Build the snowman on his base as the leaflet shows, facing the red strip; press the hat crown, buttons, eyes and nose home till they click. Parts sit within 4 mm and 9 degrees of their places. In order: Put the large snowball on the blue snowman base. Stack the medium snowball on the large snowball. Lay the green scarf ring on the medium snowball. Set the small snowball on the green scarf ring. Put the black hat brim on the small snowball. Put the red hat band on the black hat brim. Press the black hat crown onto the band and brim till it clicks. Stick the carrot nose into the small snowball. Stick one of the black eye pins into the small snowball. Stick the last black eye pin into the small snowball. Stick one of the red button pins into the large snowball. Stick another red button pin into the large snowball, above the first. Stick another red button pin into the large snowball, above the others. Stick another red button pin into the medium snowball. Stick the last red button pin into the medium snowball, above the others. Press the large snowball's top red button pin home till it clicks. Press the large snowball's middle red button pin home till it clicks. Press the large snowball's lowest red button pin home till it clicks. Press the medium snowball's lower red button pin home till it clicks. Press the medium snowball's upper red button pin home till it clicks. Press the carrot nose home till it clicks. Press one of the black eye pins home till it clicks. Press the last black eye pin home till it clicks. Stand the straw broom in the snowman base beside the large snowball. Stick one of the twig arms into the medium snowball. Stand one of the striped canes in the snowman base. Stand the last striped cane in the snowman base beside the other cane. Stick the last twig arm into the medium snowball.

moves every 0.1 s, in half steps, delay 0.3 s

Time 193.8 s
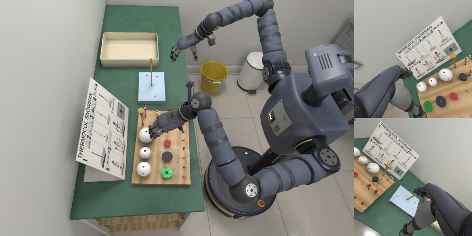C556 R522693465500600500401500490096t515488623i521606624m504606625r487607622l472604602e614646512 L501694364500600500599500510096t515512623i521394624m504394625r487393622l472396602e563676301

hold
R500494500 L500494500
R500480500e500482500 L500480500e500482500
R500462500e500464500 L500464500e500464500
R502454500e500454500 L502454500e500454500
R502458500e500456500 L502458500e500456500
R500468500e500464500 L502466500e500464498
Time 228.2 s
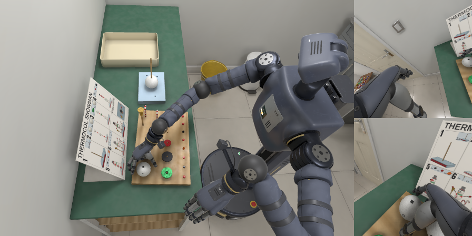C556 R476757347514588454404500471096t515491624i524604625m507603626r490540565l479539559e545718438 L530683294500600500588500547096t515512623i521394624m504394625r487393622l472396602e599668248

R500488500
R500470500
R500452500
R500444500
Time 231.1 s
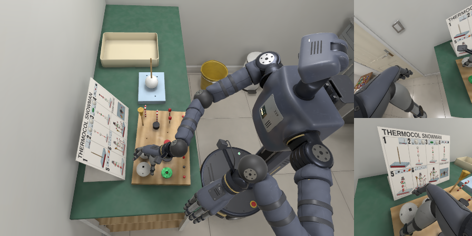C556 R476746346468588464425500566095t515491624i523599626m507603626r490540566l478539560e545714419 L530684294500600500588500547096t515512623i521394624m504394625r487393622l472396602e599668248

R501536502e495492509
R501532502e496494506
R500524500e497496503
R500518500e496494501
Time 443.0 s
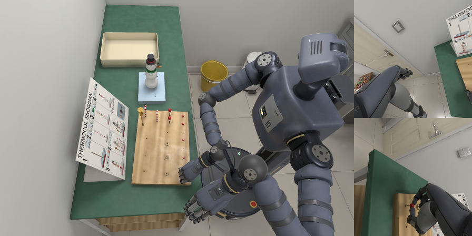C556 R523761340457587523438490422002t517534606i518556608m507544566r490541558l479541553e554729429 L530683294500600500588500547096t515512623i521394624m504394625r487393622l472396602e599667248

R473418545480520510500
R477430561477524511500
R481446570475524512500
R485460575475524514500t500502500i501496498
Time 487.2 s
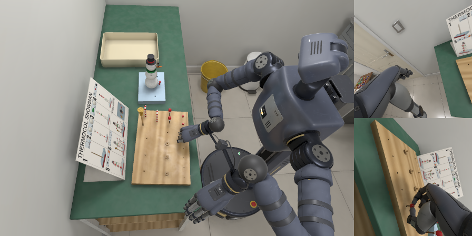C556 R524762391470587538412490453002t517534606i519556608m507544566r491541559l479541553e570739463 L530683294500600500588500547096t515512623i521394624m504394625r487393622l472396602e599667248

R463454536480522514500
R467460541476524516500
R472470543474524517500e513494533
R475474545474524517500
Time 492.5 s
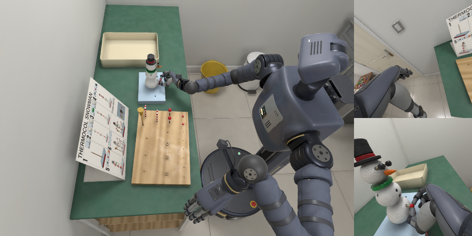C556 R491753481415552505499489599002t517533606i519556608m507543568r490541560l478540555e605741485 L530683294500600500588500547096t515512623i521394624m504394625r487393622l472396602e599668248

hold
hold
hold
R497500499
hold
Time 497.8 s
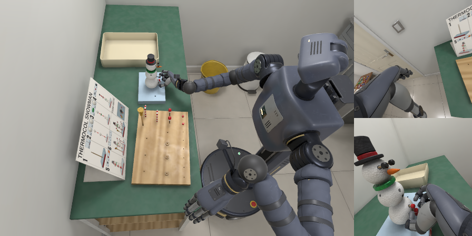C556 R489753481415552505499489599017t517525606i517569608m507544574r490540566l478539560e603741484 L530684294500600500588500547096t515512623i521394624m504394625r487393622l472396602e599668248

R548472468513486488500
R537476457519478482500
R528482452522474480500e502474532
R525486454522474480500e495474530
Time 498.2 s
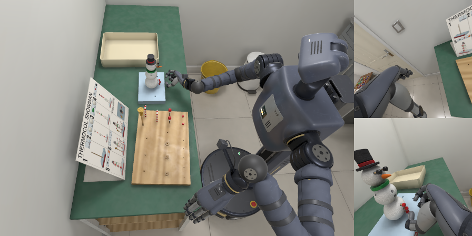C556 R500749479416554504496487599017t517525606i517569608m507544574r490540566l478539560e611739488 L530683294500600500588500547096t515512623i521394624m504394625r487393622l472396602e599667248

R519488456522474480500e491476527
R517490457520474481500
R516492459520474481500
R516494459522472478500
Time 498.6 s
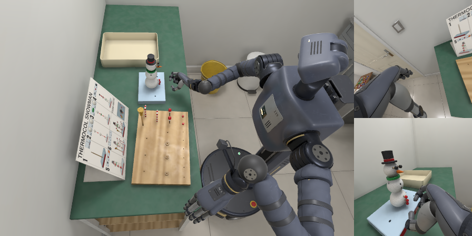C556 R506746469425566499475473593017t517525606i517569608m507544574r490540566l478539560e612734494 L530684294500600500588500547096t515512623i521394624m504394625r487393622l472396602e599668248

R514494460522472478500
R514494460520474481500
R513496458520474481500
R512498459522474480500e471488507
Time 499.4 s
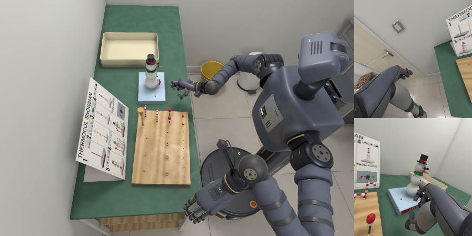C556 R513744451448585498434461564017t517525606i517569608m507544574r490540566l478539560e604728500 L530683294500600500588500547096t515512623i521394624m504394625r487393622l472396602e599667248

R512502459522474480500
R511504457522474478500
R510504455520474479500
R512506454520474481500
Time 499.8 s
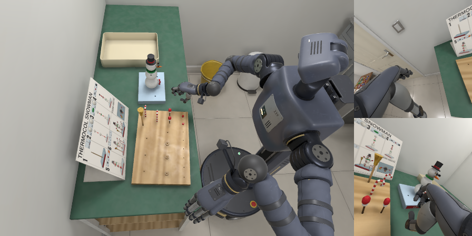C556 R517745443461592504418463544017t517525606i517569608m507544574r490540566l478539560e597727498 L530683294500600500588500547096t515512623i521394624m504394625r487393622l472396602e599668248

R512508454520474481500
R511512452522474480500e456508470
R512516450522474480500
R513520447520474481500
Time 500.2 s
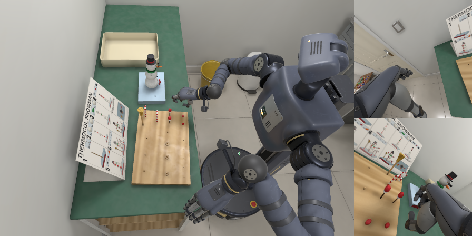C556 R520746433473596513407471521017t517525606i517569608m507544574r490540566l478539560e590730493 L530683294500600500588500547096t515512623i521394624m504394625r487393622l472396602e599668248

R515532445519476482500
R513542447517478483500
R511544463511488489500
R505540481503496497500
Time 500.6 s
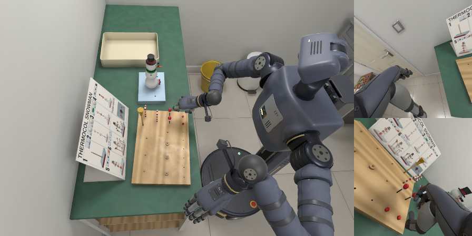C556 R523750423483596524401483499017t517525606i517569608m507544574r490540566l478539560e581732486 L530683294500600500588500547096t515512623i521394624m504394625r487393622l472396602e599668248

R503526492
hold
hold
hold
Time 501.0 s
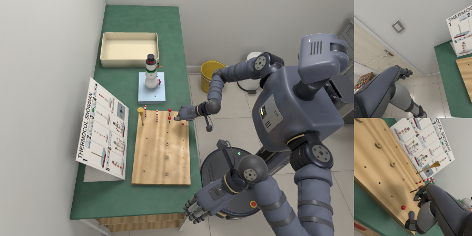C556 R524759416488595529401490491017t517525606i517569608m507544574r490540566l478539560e579736479 L530684294500600500588500547096t515512623i521394624m504394625r487393622l472396602e599668248

hold
R501514502
R501528502
R501530502
R500522500e505498507
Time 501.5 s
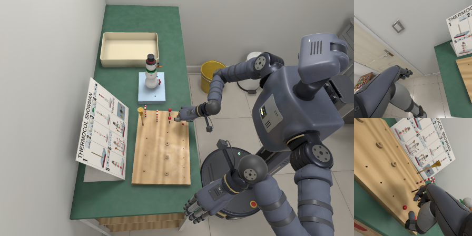C556 R525759416487595529401490491017t517525606i517569608m507544574r490540566l478539560e579736479 L530684294500600500588500547096t515512623i521394624m504394625r487393622l472396602e599668248

R502518499
R500516500
R500510500499500498500
hold
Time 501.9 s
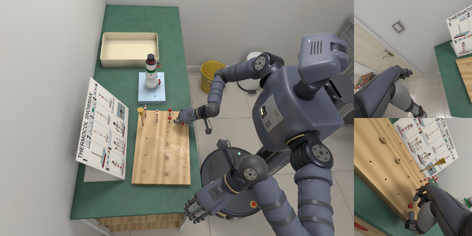C556 R525765416487595529401490491017t517525606i517569608m507544574r490540566l478539560e581737480 L530683294500600500588500547096t515512623i521394624m504394625r487393622l472396602e599667248

hold
Rt501503501i500496500
Rt501504501i500495500
Ri500495500
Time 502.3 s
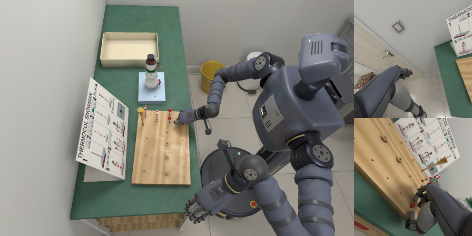C556 R525766416488595529401491491016t516525605i517569608m507544574r490540566l478539560e582736480 L530683294500600500588500547096t515512623i521394624m504394625r487393622l472396602e600667248

Rt501503501i501495500
Rt501502501i501495500
Rt501502501i501495500
Rt501503501i500495500
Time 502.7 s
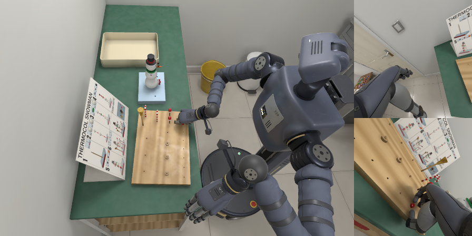C556 R525766416488595529401491491011t516528606i518564608m507544574r490540566l478539560e582736480 L530683294500600500588500547096t515512623i521394624m504394625r487393622l472396602e600667248

Rt501504500i500495500
Rt501504500i500497500
Rt501504500i500500499
Rt501500500i500499499
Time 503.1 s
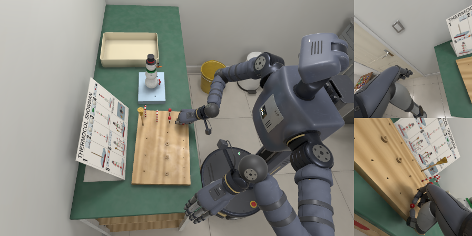C556 R525766416488595529401491491005t516531606i518558608m507544574r490540566l478539560e582736480 L530683294500600500588500547096t515512623i521394624m504394625r487393622l472396602e600667248

Rt501501499i501496498m500500499r500500499l500500498
Rt501502499i501494498m500500497r500500497l501500497
Ri501495498
Rm500500497r500500497l501501497
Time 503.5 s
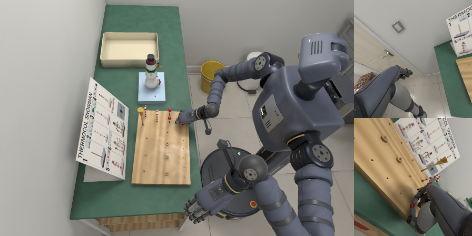C556 R525766416488595529401490491002t517533606i518557608m507544574r490540566l478539560e582736480 L530683294500600500588500547096t515512623i521394624m504394625r487393622l472396602e600667248

Rm500500497r500500497
Rm500500497l500500498
R500502500m500500497r500500497l500500498
R500492500
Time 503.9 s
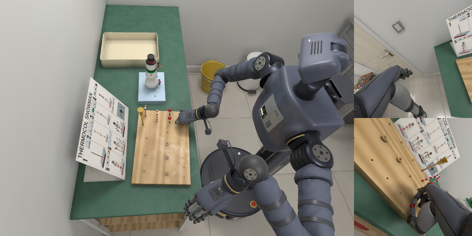C556 R525766416488595529401490491001t517534606i519556608m507544570r490540562l479540556e582736480 L530683294500600500588500547096t515512623i521394624m504394625r487393622l472396602e600667248

R500482500m500500497r500501498l500501498
R500476500t500501499
R498474501t500500499i500497499m500500499r500502500
R489468504499502503500m500500501l500500501
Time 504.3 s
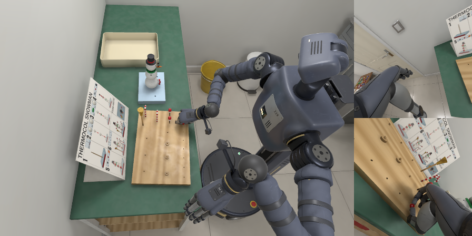C556 R525765416488595529401491491001t518534606i519556608m507544567r490540559l479540554e581736480 L530683294500600500588500547096t515512623i521394624m504394625r487393622l472396602e600667248

R478462511496504506500m500500502r500501501
R474460521490508513500
R473460530484514519500
R476466537482518524500
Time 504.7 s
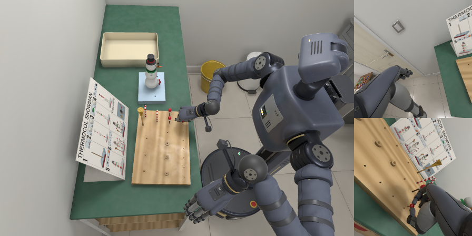C556 R523759417487595528401489492002t518533606i518556608m507544566r490542559l478540553e580736480 L530683294500600500588500547096t515512623i521394624m504394625r487393622l472396602e600667248

R479472539481518527500
R481476540481518527500e531484539
R483480539480518525500
R485484538478518526500m500500501r500499501l501500501
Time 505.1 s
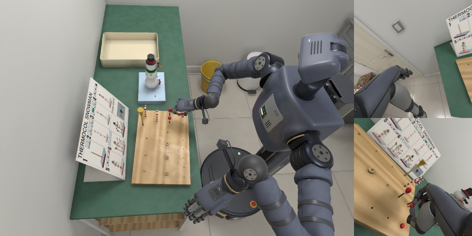C556 R517751423476595519403474504002t518533606i518556608m507544567r490542559l478540554e582733485 L530683294500600500588500547096t515512623i521394624m504394625r487393622l472396602e600667248

R488488539479520528500
R490490539481520527500
R490492539482518524500
R489492537480518525500
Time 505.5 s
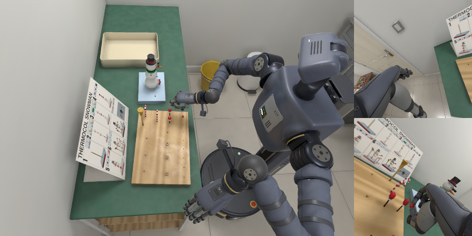C556 R513747431460591509412459522002t518533606i518556608m507544567r490541560l479540554e589730492 L530684294500600500588500547096t515512623i521394624m504394625r487393622l472396602e600667248

R490492539481518527500e530494516
R491494538481518527500e529496512
R491496538480520525500e528502506
R491496536480520525500e528506500
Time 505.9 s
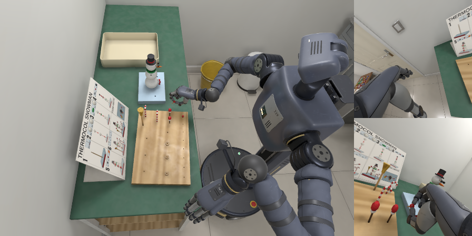C556 R510745439444583502425448540002t518533606i518556608m507544568r491541560l479540555e597729496 L530683294500600500588500547096t515512623i521394624m504394625r487393622l472396602e600667248

R491496536481520527500e525508497
R491498536481518527500
R491498538480518525500
R490498539480520525500
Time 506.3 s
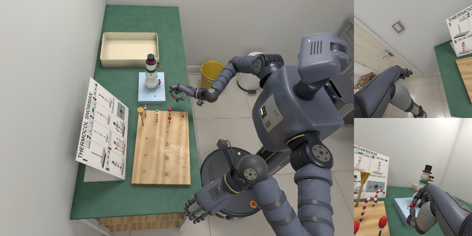C556 R508743447429571500442442558002t518533606i518556608m507544568r491541560l479540555e603729498 L530683294500600500588500547096t515512623i521394624m504394625r487393622l472396602e599667248

R490500539480520525500
R490500539480518525500
R490500540481518527500
R489500543481520527500e505514485
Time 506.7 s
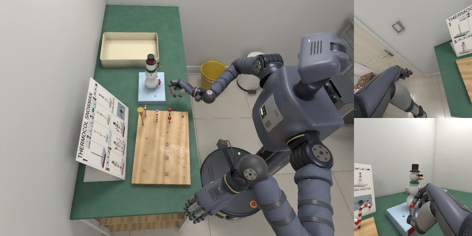C556 R505742455417556501463443573002t518533606i518556608m507544568r491541560l479540555e607731497 L530683294500600500588500547096t515512623i521394624m504394625r487393622l472396602e599667248

R487502544480520525500
R483500548480520525500
R482502552480518525500
R476500563485514521500
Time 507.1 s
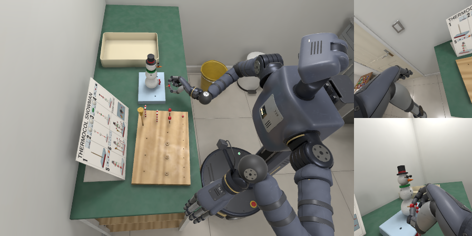C556 R502742464408539506484449585002t518533606i518556608m507544568r491541560l479540555e610734494 L530683294500600500588500547096t515512623i521394624m504394625r487393622l472396602e599667248

R471500568488510513500e488494507
R468500554494506507500e480490510
R470500532
R482500514
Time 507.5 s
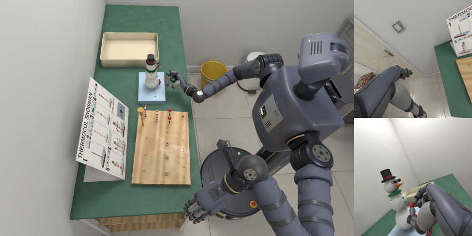C556 R498741476404525513502460592002t518533606i518556608m507544568r491541560l479540555e610737490 L530684294500600500588500547096t515512623i521394624m504394625r487393622l472396602e599667248

hold
R500498500
hold
hold
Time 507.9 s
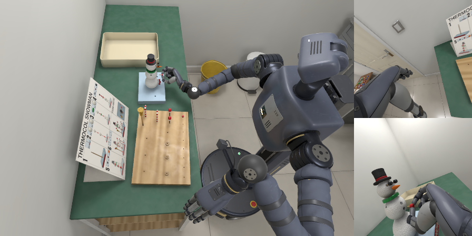C556 R492742483404523514504461592002t518533606i518556608m507544568r491541560l479540555e606736492 L530684294500600500588500547096t515512623i521394624m504394625r487393622l472396602e599667248

hold
R499500496500502496500
R498500494500502494500
R498500494500502494500
R496500495500502494500
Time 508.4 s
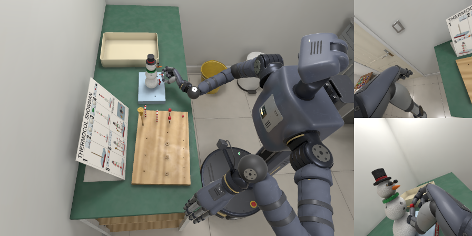C556 R492741483404523514504461592002t518533606i518556608m507544568r491541560l479540555e606736492 L530683294500600500588500547096t515512623i521394624m504394625r487393622l472396602e599667248

R492500497500502494500
R490498497
R489500500
R492500501
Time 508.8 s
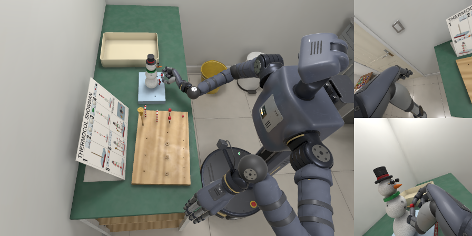C556 R492741482405528516504461592002t518533606i518556608m507544568r491541560l479540555e605736491 L530683294500600500588500547096t515512623i521394624m504394625r487393622l472396602e599667248

R496500500
hold
hold
hold
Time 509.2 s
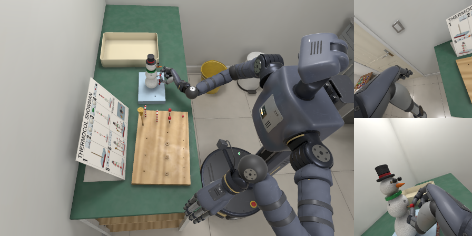C556 R490741481406529516504461592002t518533606i518556608m507544568r491541560l479540555e603737490 L530683294500600500588500547096t515512623i521394624m504394625r487393622l472396602e599667248

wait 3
R498500501
hold
R497500499
R497498499
R498498501
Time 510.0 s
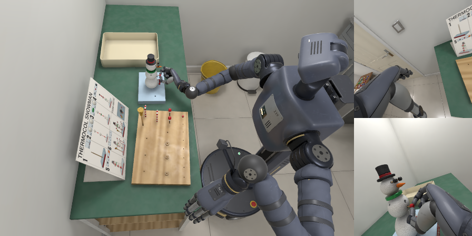C556 R490741481406529516504461592002t518533606i518556608m507544568r491541560l479540555e603737490 L530683294500600500588500547096t515512623i521394624m504394625r487393622l472396602e599667248

R499498503
R499500503
hold
R496502501
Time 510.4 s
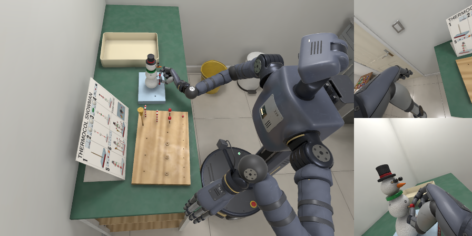C556 R489741481406529516504461592002t518533606i518556608m507544568r491541560l479540555e603737489 L530683294500600500588500547096t515512623i521394624m504394625r487393622l472396602e599667248

hold
R497502499
hold
hold
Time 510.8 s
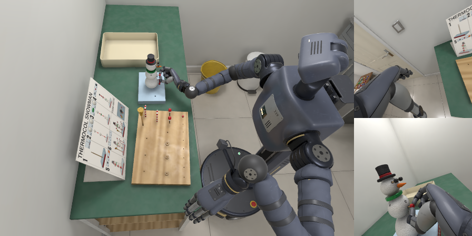C556 R489741482406529516504461592002t518533606i518556608m507544568r491541560l479540555e602737490 L530683294500600500588500547096t515512623i521394624m504394625r487393622l472396602e599667248

R497500499
hold
hold
hold
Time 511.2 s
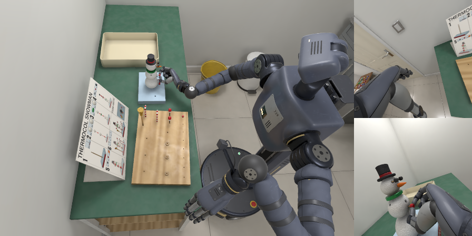C556 R489742482406529516504461592002t518533606i518556608m507544568r491541560l479540555e602737489 L530683294500600500588500547096t515512623i521394624m504394625r487393622l472396602e599667248

Rt499501500i501496498
R497500499m500500499r499501499l500500499
Rt499502500i501495498r499501498
R496500500t500502499m500500498l500501498
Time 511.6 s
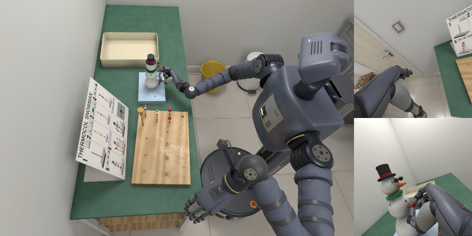C556 R489741481406529516504461592002t518533605i518556608m507544568r491541560l479540555e602737489 L530683294500600500588500547096t515512623i521394624m504394625r487393622l472396602e599667248

Ri501496498
R498498501t500500499i500497498
R498498501m499500501r500500501l500499501
R496500501
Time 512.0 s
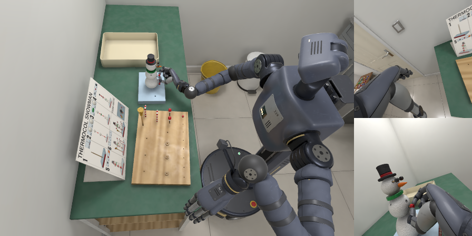C556 R488741481406529516504461592001t517534606i519556608m507544567r490542559l479541553e602737489 L530683294500600500588500547096t515512623i521394624m504394625r487393622l472396602e599667248

R498502501m500500502
R498502501
R497502499
R497502499
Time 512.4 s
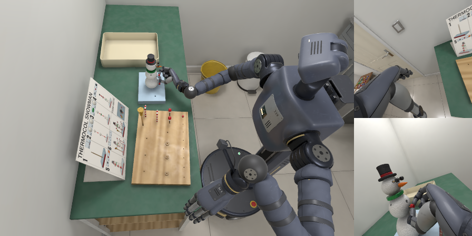C556 R488741481406529516504461592002t516533606i519556607m506544566r490542559l478540554e602737489 L530683294500600500588500547096t515512623i521394624m504394625r487393622l472396602e599667248

hold
R497500499
Rt501502500
Rm500500499
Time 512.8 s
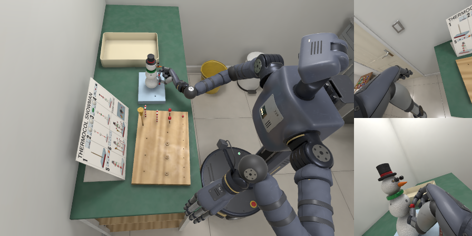C556 R488742481406529516504461592002t516533606i519556607m507544568r490542560l478540554e602737489 L530683294500600500588500547096t515512623i521394624m504394625r487393622l472396602e599667248

Rt501503499i501496499r500500499
Rm500500498l501501499
Rt500502499r500501498
Rm500501498
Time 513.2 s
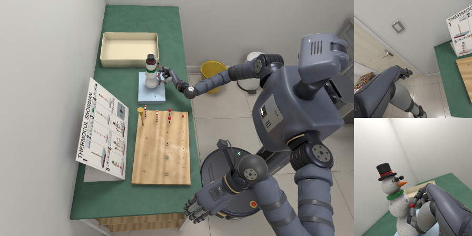C556 R488742481406529516504461592002t517534606i519556607m507544567r490542560l478540554e602737489 L530683294500600500588500547096t515512623i521394624m504394625r487393622l472396602e599667248

Rl500500499
Rt500501499i500497498
Ri500499500m500499501
Rt500499500i500501500l500500501
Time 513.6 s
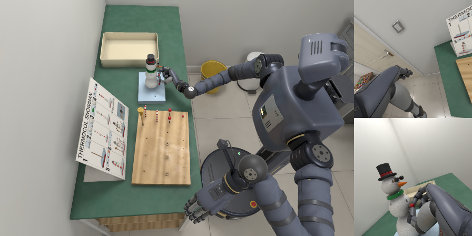C556 R488742481406529516504461592001t517534606i519556608m507544565r490542558l479541553e602737489 L530683294500600500588500547096t515512623i521394624m504394625r487393622l472396602e599667248

Rt500497500i500502500r500500501
Rt500496501i500503500
Rt500495501i500504500
Rt500491502i499511500m500500504r500498503l501499502
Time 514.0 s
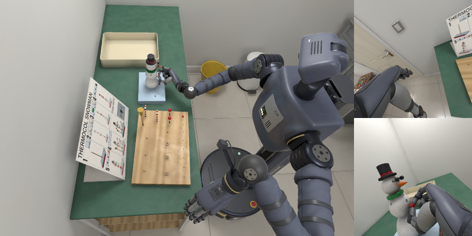C556 R488742481406529516504461592002t517534606i519557608m507544565r490543558l478541552e602737489 L530683294500600500588500547096t515512623i521394624m504394625r487393622l472396602e599667248

Rt500495501m500500506r500498504l501499504
Rt500497499m500500506r500500504l500500503
Ri499501500m499500504r500501503l500500503
Rm499500503r500500502
